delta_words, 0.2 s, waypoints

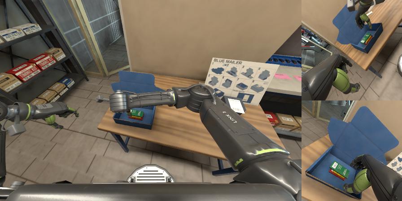R -102 475 332, 0 100 1, 22 -1 98, 61, tips 15 9 125, 21 85 125, 4 84 125, -13 85 122, -27 87 110. L -391 432 235, -1 100 0, -57 0 -82, 40, tips 15 -9 124, 15 -84 126, 6 -44 74, -10 -40 66, -22 -39 60. Base. Head 0 50. Camera 623, 0 77 64, 100 0 0

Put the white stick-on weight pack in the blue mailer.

R right 59 up 2 near 8 cw 5 close 1t500500500i499500500m500500500r500500500l500500500 L right 0 tipaway 0 close 1i500500499m500501500r500500500l500500500 B500500500
